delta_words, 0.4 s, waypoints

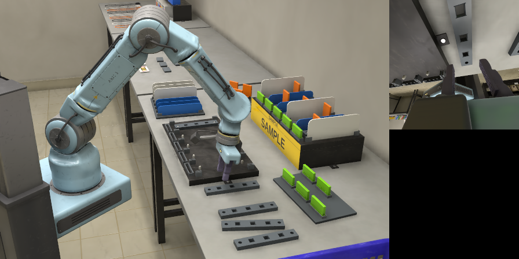R 71 702 1223, -18 98 -3, 23 1 -97, 44. Base. Camera 765, 0 42 91, 100 1 0

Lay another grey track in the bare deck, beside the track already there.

R right 28 down 38 near 2 tipnear 1 B500500500
